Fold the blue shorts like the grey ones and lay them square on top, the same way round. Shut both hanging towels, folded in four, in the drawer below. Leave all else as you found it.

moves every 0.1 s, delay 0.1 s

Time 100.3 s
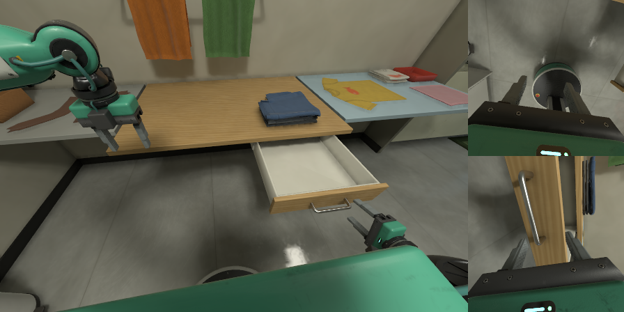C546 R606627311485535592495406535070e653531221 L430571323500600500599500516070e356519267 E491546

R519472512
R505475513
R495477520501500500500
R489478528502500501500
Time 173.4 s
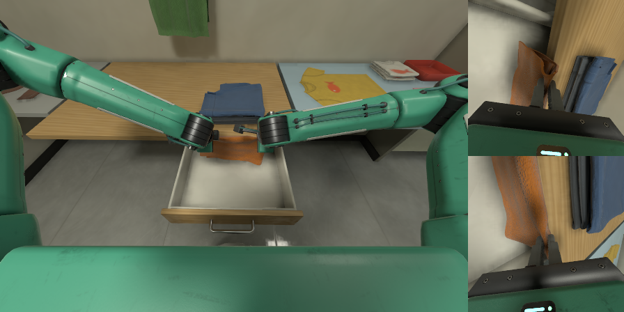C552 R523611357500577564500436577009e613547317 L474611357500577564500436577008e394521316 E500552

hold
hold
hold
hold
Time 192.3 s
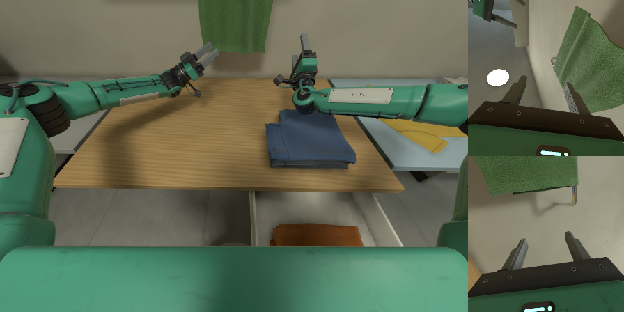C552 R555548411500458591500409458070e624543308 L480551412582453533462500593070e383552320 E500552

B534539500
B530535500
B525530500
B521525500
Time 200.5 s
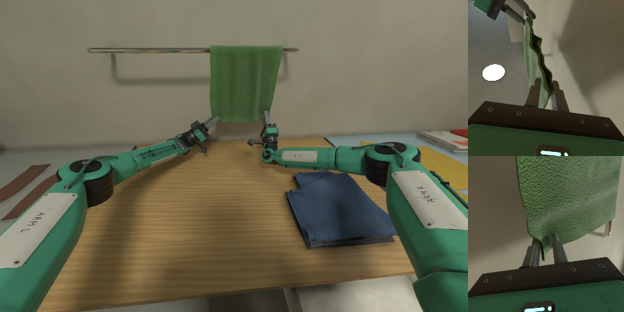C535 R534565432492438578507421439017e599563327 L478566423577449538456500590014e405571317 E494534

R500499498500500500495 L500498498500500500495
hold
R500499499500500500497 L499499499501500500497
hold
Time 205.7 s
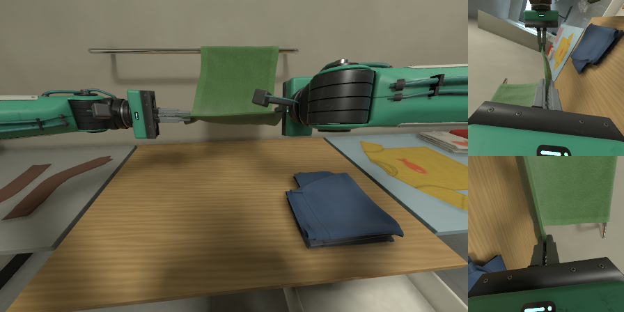C535 R527535350491541591496409541003e625513293 L468535342598512518493596472003e356517261 E494534

R493482480491500499500 L492480479482501502500e497490482
R492481483491500499500 L492480482482501503500e500490485
R491481488491500499500 L491480487482501503500e501491489
R491480492491500499500 L490479492483500502500e502492492
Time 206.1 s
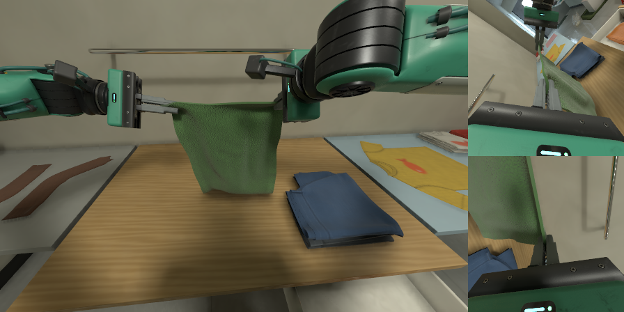C535 R523527343491554584494416553003e620506291 L465527335597520513490584447003e355513254 E494534

R490479496493500499500 L490478497483498502500e503491494
R490478500494500500500 L489477500483496503500e504492496
R489476504495500500500 L488476503483496503500e503494498
R488475506496500499500 L487475506483495503500e503496502
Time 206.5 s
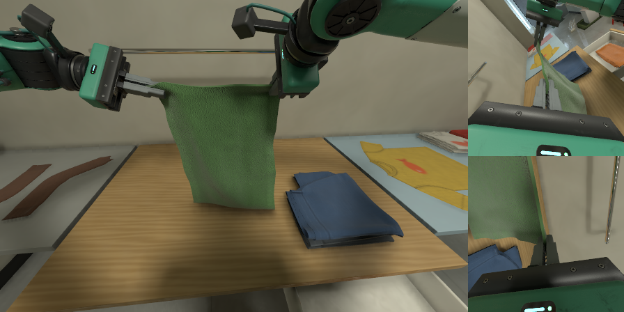C535 R518518343492562578494422562003e614501292 L460517335596526511490568427003e356509251 E494534

R487475508496500499500 L487474508483495503500e504497505
R488476509496500500500 L487474508483495503500e506497507
R489476510496500500500 L488475510483495503500e507497510
R489476512496500500500 L489476512484495503500e509494512
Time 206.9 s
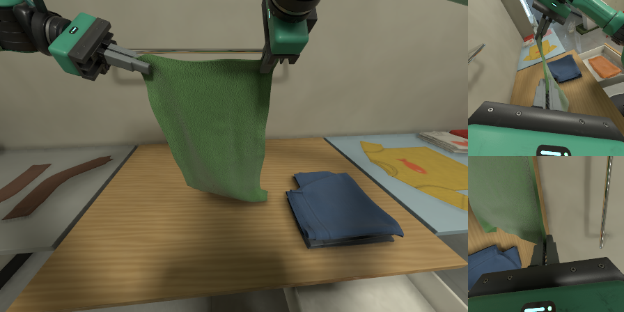C535 R513507347492567574493426567003e606496293 L454506339594534511494546412003e359507254 E494534

R490477513496500500500 L489477512485495502500e512490512
R491479516496500500500 L491478514486495502500e513492515
R492479519 L491479519489496502500e515494519
R491480525499500500500 L491480525491496502500
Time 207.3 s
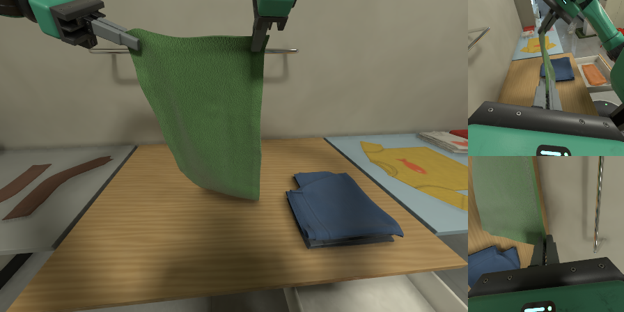C535 R508498354492572569493430571003e597492296 L449497347592539510499527404003e364504260 E494534

R491481530499500499500 L491480529491496501500
R492481533499500499500 L491480533491496501500
R492482536499501500500 L491481537492496501500
R493484535499501500500e471499510 L493484536493496502500
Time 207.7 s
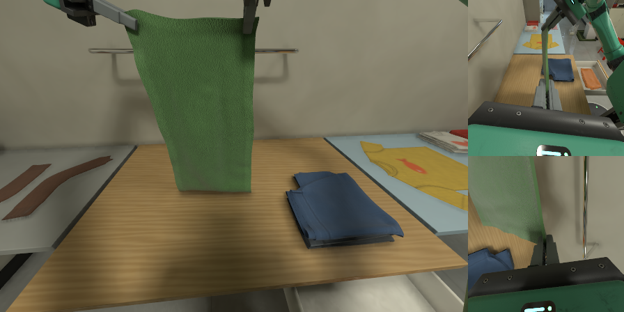C535 R504490369493574567492432573003e585492301 L444488361590542509504514401003e376500272 E494534

R495488528499500500500e476499507 L495488529494497501500
R498492517 L497491517497498500500
R500495506 L499495505499499500500
L501497499
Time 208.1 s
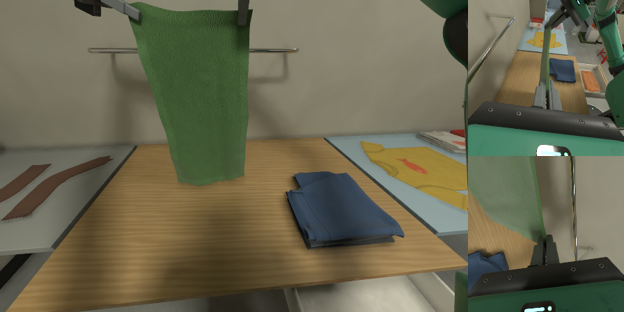C535 R502487378493574566492433574003e577491302 L442485370589544509507508401003e385499280 E494534

hold
hold
hold
hold
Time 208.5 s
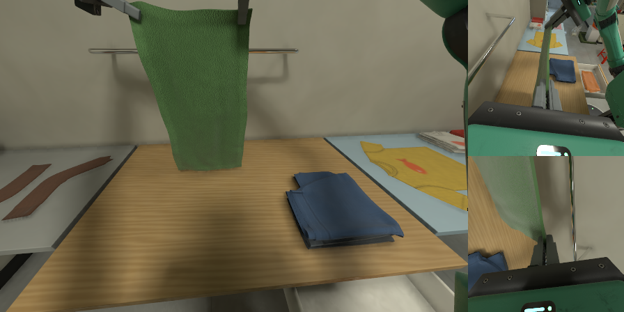C535 R502486377493574567492433574003e577491302 L442485370589544509507508401003e385499280 E494534

R502499499 L502500499
R503499499
hold
hold
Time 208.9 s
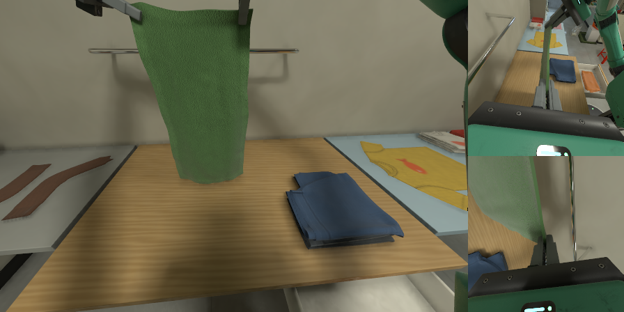C535 R502486378493574567492433574003e578491303 L442485370589544509507508401003e385500280 E494534

hold
hold
hold
hold
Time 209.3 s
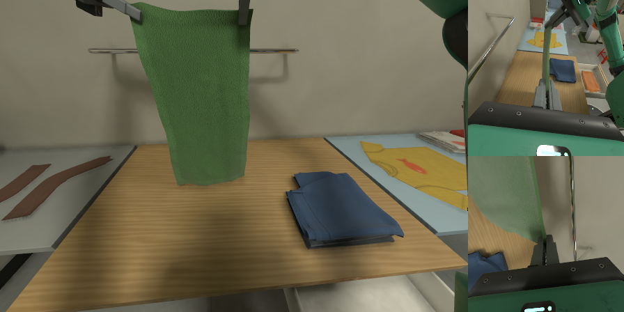C535 R502487378493574567492433574003e578491303 L443485370589544509507508401003e385500280 E494534

hold
hold
hold
hold
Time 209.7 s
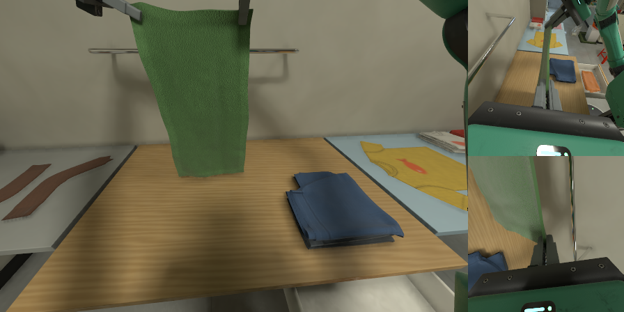C535 R502487378493574567492433574003e578491303 L442485370589544509507508401003e385500280 E494534

hold
hold
hold
hold
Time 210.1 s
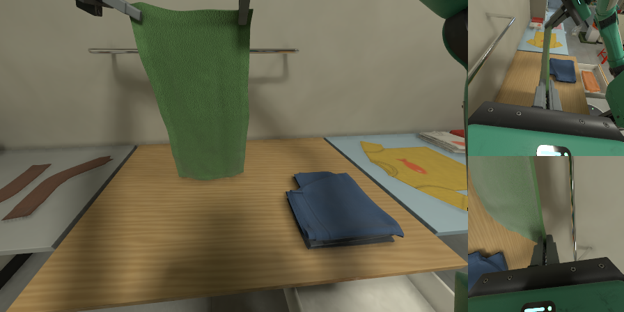C535 R502487378493574567492433574003e578491303 L442485370589544509507508401003e385500280 E494534

hold
hold
hold
hold
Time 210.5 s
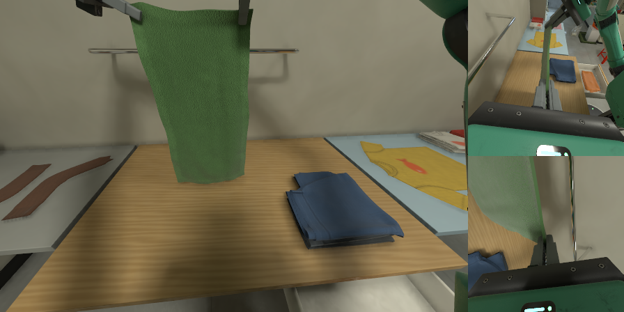C535 R502487378493574567492433574003e578491303 L442485370589544509507508401003e385500280 E494534

hold
hold
hold
hold
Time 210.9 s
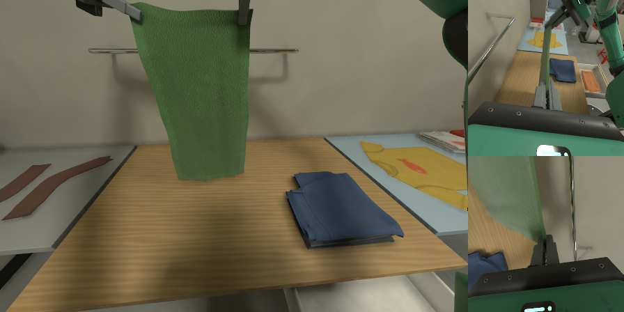C535 R502487378493574567492433574003e578491303 L442485370589544509507508401003e385500280 E494534

hold
hold
hold
hold
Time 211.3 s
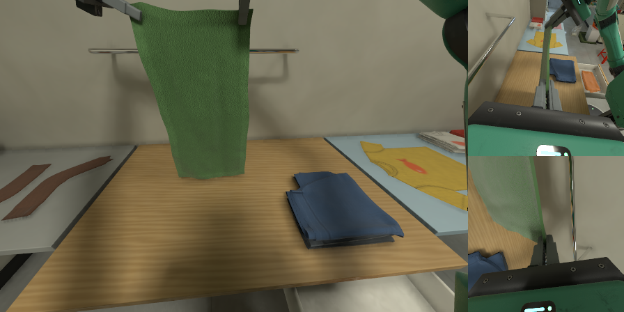C535 R502487378493574567492433574003e578491303 L442485370589544509507508401003e385500280 E494534

hold
hold
hold
hold
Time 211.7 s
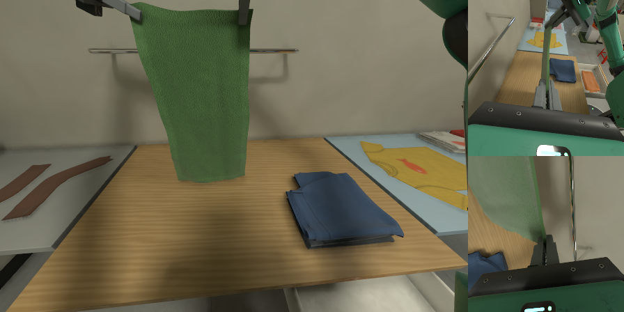C535 R502487378493574567492433574003e578491303 L442485370589544509507508401003e385500280 E494534

hold
hold
hold
hold
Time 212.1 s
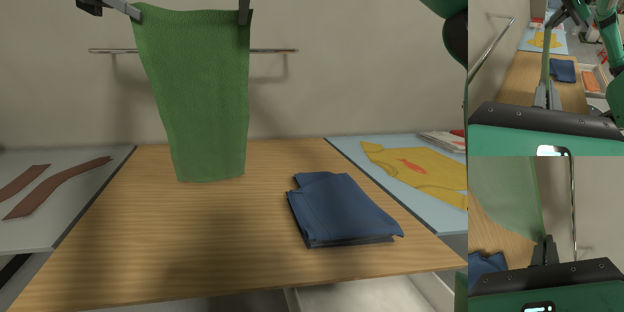C535 R502487378493574567492433574003e578491303 L442485370589544509507508401003e385500280 E494534

hold
hold
hold
hold
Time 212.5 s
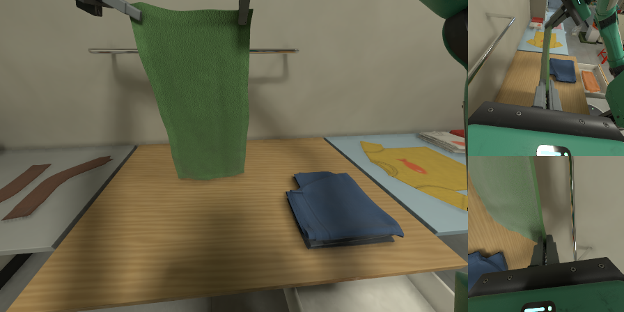C535 R502487378493574567492433574003e578491303 L442485370589544509507508401003e385500280 E494534

hold
hold
hold
hold
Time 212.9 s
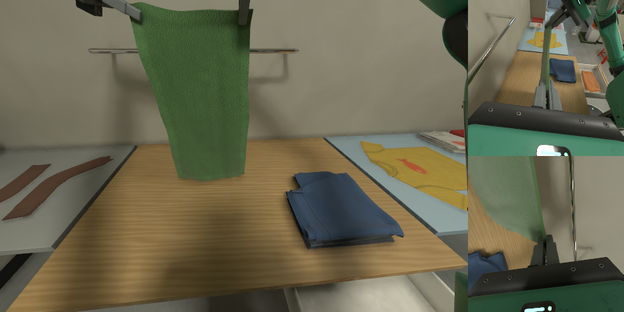C535 R502487378493574567492433574003e578491303 L442485370589544509507508401003e385500280 E494534

hold
hold
hold
hold
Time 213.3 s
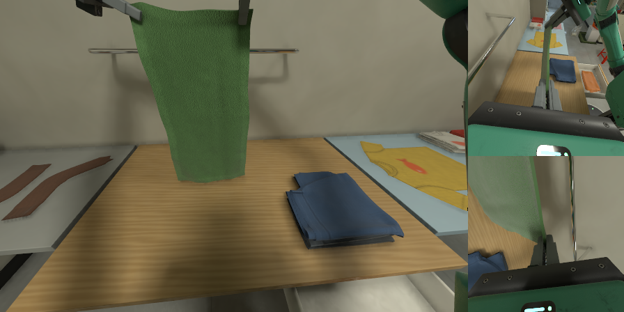C535 R502487378493574567492433574003e578491303 L442485370589544509507508401003e385500280 E494534

hold
hold
hold
hold
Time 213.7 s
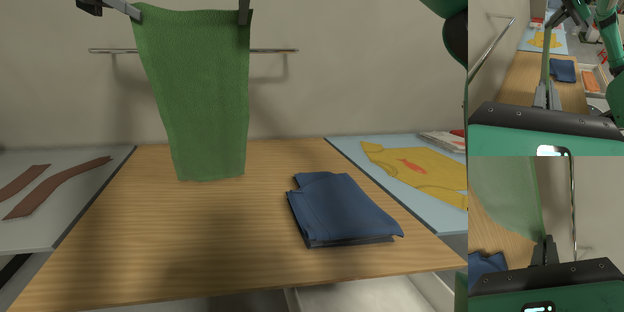C535 R502487378493574567492433574003e578491303 L442485370589544509507508401003e385500280 E494534

hold
hold
hold
hold
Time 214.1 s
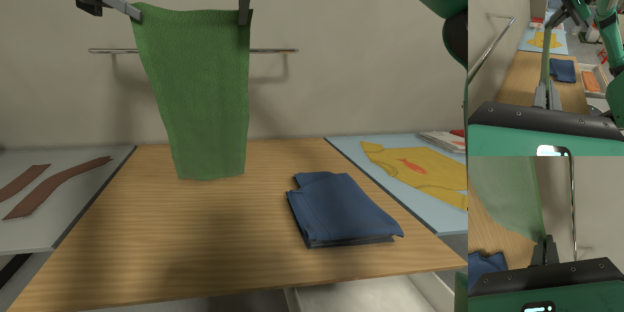C535 R502487378493574567492433574003e578491303 L442485370589544509507508401003e385500280 E494534

hold
hold
hold
hold
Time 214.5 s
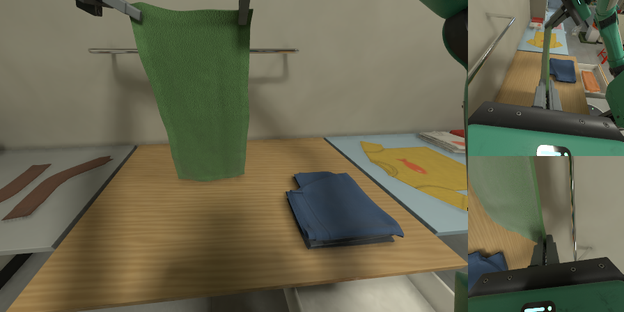C535 R502487378493574567492433574003e578491303 L442485370589544509507508401003e385500280 E494534

hold
hold
R501499497 L501499497
R502500491499500500500 L502499491
R503500483497500500500 L503499483502501501500
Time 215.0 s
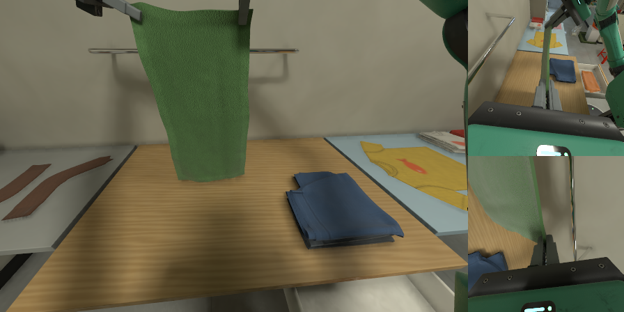C535 R502487377493574566492433574003e578491302 L443485370589544509507508401003e384499279 E494534

R504501474495500500500 L504500474503502501500
R505502468494500499500 L504502468503502501500
R505504467494500499500e509497493 L504504467504502501500e481497474
R505506469494500499500e509497494 L504506469504502501500
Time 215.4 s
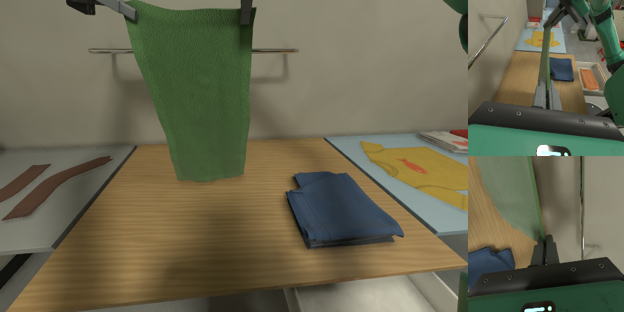C535 R504488366494579561492438578003e583490300 L444487359589545509504513401003e375498268 E494534

R504508471494500500500e508499496 L504508472502501502500
R504510473494500500500 L503511474501501502500
R504514475494500499500 L503514475e480513487
R503518476494500499500 L503517476e479517489
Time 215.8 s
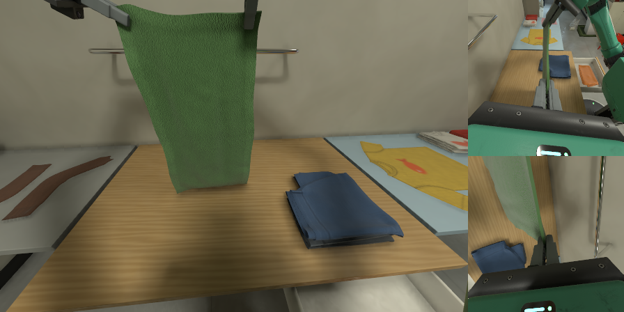C535 R505492354494584555491445583003e587490298 L446491347588546509502516401003e367500259 E494534

R502522477494500500500 L502521477501501501500e481515488
R503524477494500500500 L503523477e483512486
R504526478494500500500 L504525478
R503528478495500500500 L503528479500500501500e483518490
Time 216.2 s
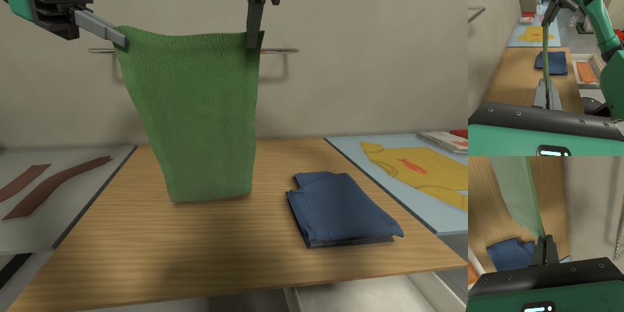C535 R506502344495588548491452587003e592493299 L447501337588547509501517402003e359506252 E494534

R502529479495500499500 L502529480e482523493
R503528479494500499500 L502528479501501501500
R503528479494500499500 L502527479
R503526478494500500500e508507502 L503525478500501502500
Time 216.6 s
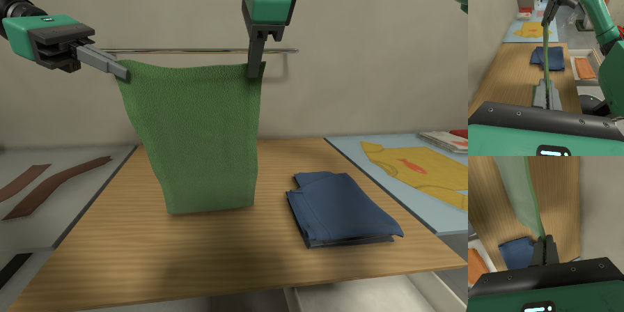C535 R507515336496591541490459591003e597496300 L447514329588547509501518402003e352515247 E494534

R503525477494500500500e508505501 L504525477
R504524476495500500500e508506502 L504525476499500501500e488518489
R504525475495500499500e507507502 L503525475499499501500e486523490
R503526474494500499500e506506502 L502526474498499501500
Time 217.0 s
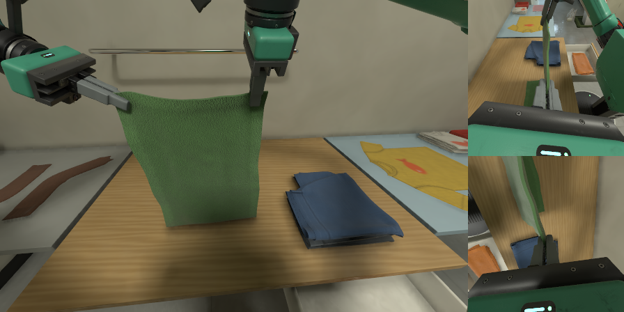C535 R508527326496594534491466594003e600498300 L448526319587549509501517401003e346523242 E494534

R503526473494500500500e506506502 L503525474
R504526473494500500500e506507503 L504525474499500501500
R504526475494500500500e504507504 L504526475499499501500
R503525477494500499500e503506504 L503526477498499501500e491524490
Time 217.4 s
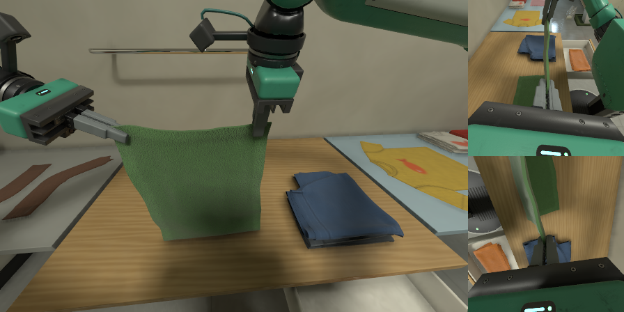C535 R510539315497597526490474596003e603501301 L450537308586550509502515401003e341532235 E494534

R502525479494500499500e502506505 L502525479
R502524483495500500500 L502524483
R503523487495500500500 L502523487498499501500
R503523491494500500500 L502522492
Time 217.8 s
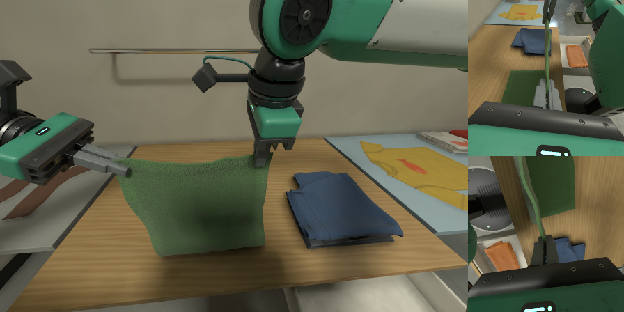C535 R510550307498598518490482598003e604504303 L451549300586551509503514401003e339540231 E494534

R501521499494500499500 L501520500497498501500
R500520507494500499500 L500520508495497501500
R499519517494500500500e498514512 L498519518494497501500
R499518525495500500500e498515512 L498518527494496501500
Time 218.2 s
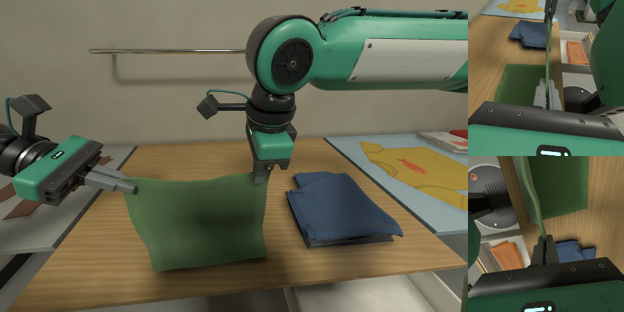C535 R510559309499600509490491599003e603509308 L450558302585552509506508400003e339541233 E494534

R499518529495500500500e496517514 L498517530494496501500
R498518529494500499500e494517515 L498518530494496501500
R498519527495500499500e494516514 L498519527494496502500
R498520524496500500500e494516513 L498519524495496502500
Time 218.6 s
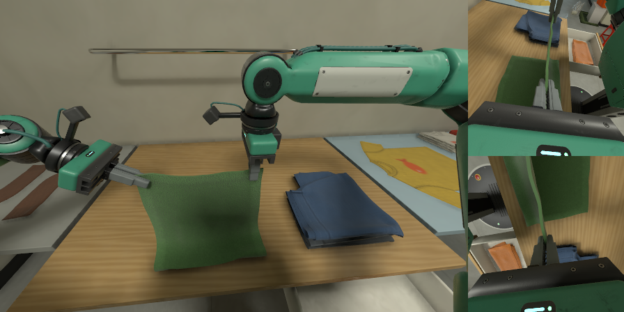C535 R509568321500600500490500599003e601516314 L449566315584554508511498401003e341537242 E494534

R499520521495500500500e494516512 L499519522496497502500
R499520521495500500500 L499520522497497502500e506501521
R499520521495500500500 L498521522497497502500e505505521
R499521521495500499500 L498521521496497502500e506505522
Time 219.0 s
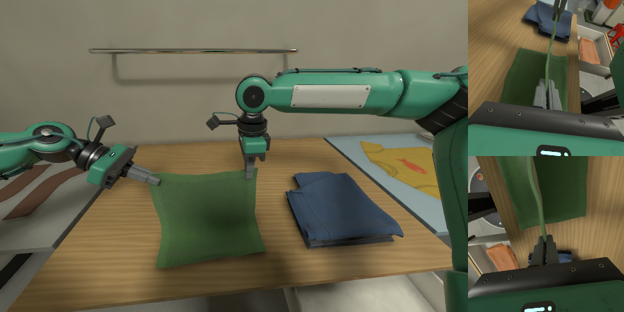C535 R508577331500600492490508599003e598523319 L448575326582557509516492402003e343537251 E494534

R499521520495500499500 L499521521496497502500e507500521
R499522520495500500500 L499521521497497502500
R499522520496500500500 L499521520497497502500
R499522519496500500500 L499522518496498502500
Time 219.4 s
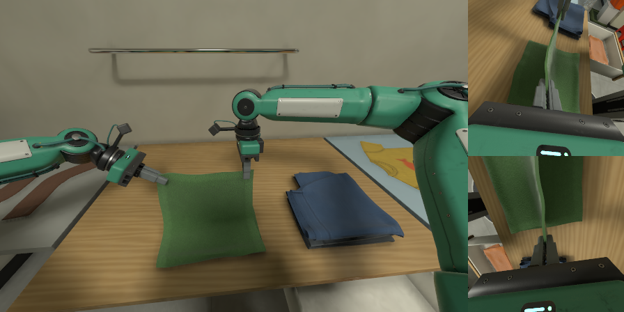C535 R507587341501599484490516598003e595530323 L447585335580560509520487403003e347537259 E494534

R499518515496500499500 L499518515497498502500
R500513510 L499512510498498501500
R501506504499500500500 L500505504
L501500500
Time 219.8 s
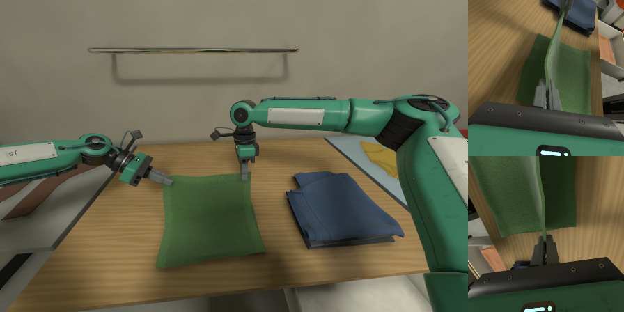C535 R506594347503598480490521597003e592535326 L446593341579561508523483404003e349538264 E494534

hold
hold
hold
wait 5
R501493494501500500500 L501493494501500500500
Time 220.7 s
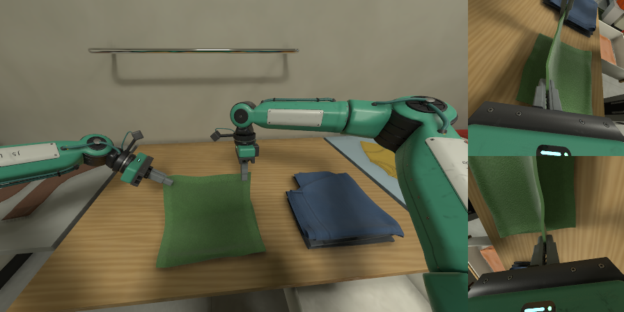C535 R506594347502598479490521597003e592535326 L446593341579561508523484404003e349538264 E494534

R502486489502500500500e504490495 L502486488501501500500
R503479482503500500500e507485492 L502478481502502500500
R504475478504500501500e509484491 L503474477503502499500
R505473476504500501500 L503473475504502499500
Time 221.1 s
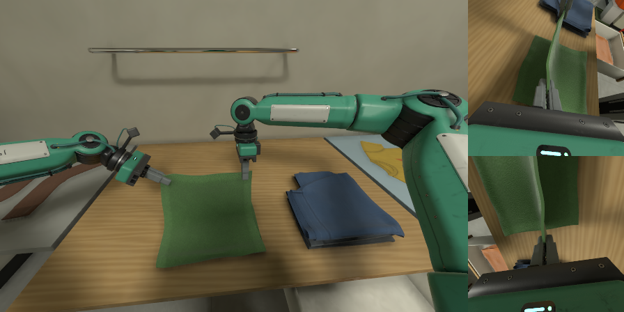C535 R507587341502599483490517598003e596529322 L447586336579561508521486403003e346536258 E494534

R505473475504500500500 L503473475503503499500
R504474475504500500500 L504474474503503499500
R503474475504500500500 L504474474503503500500
R504474474504500500500e507483488 L503474473503503500500
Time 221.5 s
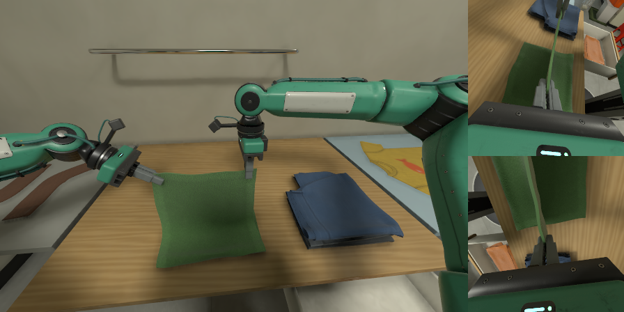C535 R508576331501599490490510599003e599522318 L448575325580559509517491402003e343536249 E494534

R504474473504500501500e507483487 L504474472503503500500
R503473472504500501500e506483487 L504473471504503501500
R504473472504500500500e504482487 L503472471504503502500
R504474471504500500500e504483487 L503473471504503502500
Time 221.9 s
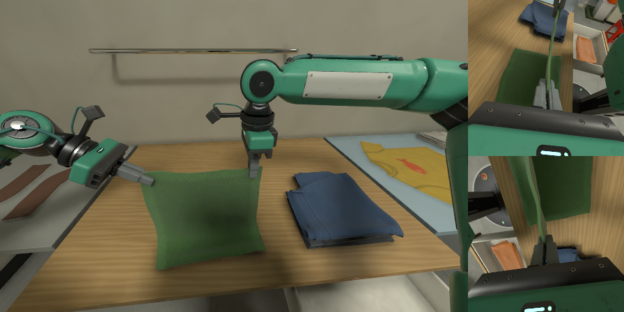C535 R510565319500600497490503599003e602514312 L449563313580560509513497401003e341536240 E494534

R504477471504500500500e504485487 L504477470503503502500
R504483471504500500500e504487488 L504483470503504502500
R504490470503500500500e503489489 L504491470504504502500
R503500469503500501500e503492492 L504501468505504502500
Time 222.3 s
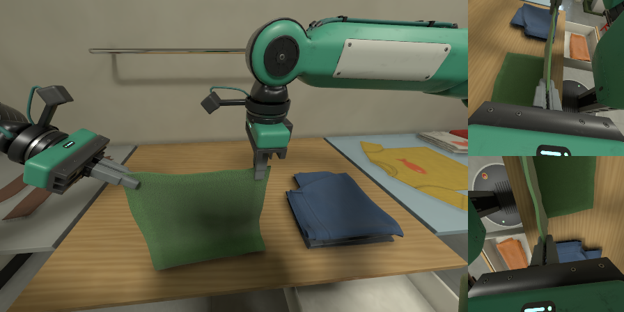C535 R511556307500600503490497599003e604507306 L451555300578562508509502400003e340537233 E494534

R503509470e503494494 L504509468506505503500
R503512475502499500500e501496496 L503512473505505503500
R503512482 L502512481503503502500
R502507491 L502507490
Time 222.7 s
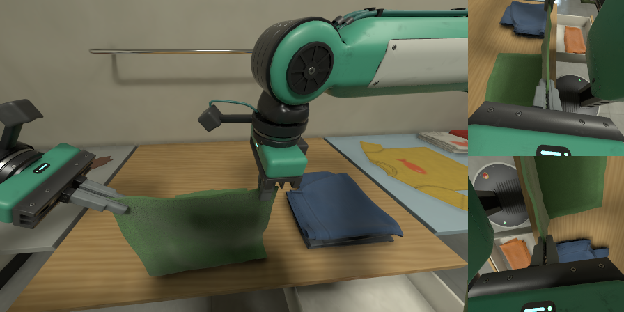C535 R512560296499600507489493599003e604505304 L452559288576564508503510401003e338543228 E494534

L501501497501501500500
L501499499
L501499499
R501499499501500500500
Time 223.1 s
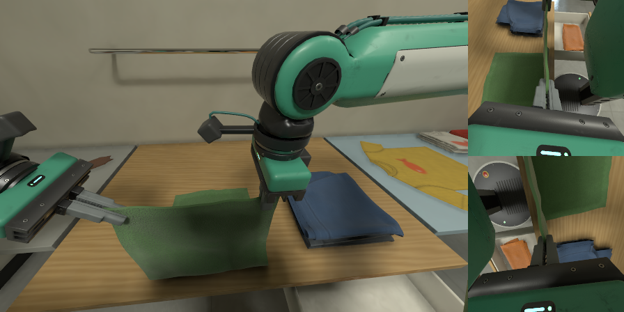C535 R512561294500600506489494599003e605505304 L452560287576564508502511401003e338544227 E494534

R501502503500500500500 L500502504499499500500
R500506510499500500500 L499506510498498500500
R499512519497500500500 L499511519497497499500
R499516525496500500500 L499516525495496499500
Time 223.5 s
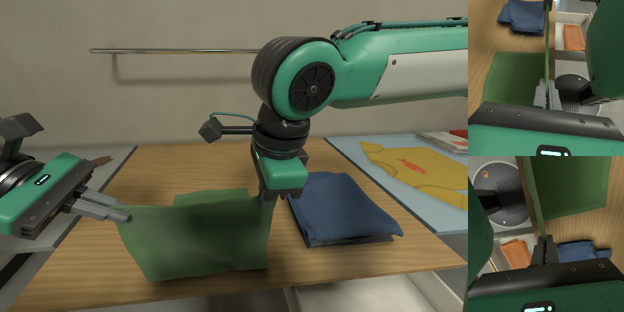C535 R512563298500600505489495599003e604509307 L452562290577564508504509400003e338543230 E494534

R499519527496500499500 L498519528494496498500e503491515
R498519527496500499500 L498519528495496498500
R498520526496500500500e497516512 L497519527496495499500
R499521526495500500500e497517511 L498521526495495499500
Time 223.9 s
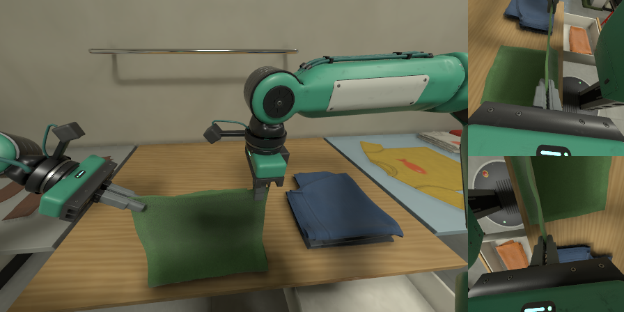C535 R511572309501600497489503599003e603517313 L451571302578562507510500400003e339540237 E494534

R499521526495500500500 L498521526496496499500
R498522525495500500500 L498521526496496500500e504503522
R498522525496500499500 L498521525496497500500
R499522524496500499500 L498522525497497500500
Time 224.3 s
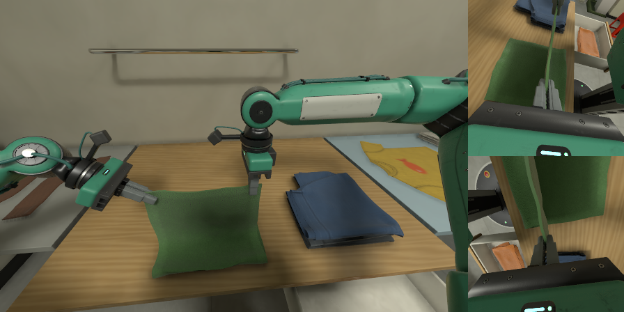C535 R510582321501599489489511599003e601524318 L449580314578562508515493401003e341541245 E494534

R499523524496500500500 L498523524497497500500
R499524523495500500500 L498523524497497500500
R498524523495500499500e490516511 L498523524496496500500
R498524523496500499500e489515510 L498524523496496500500
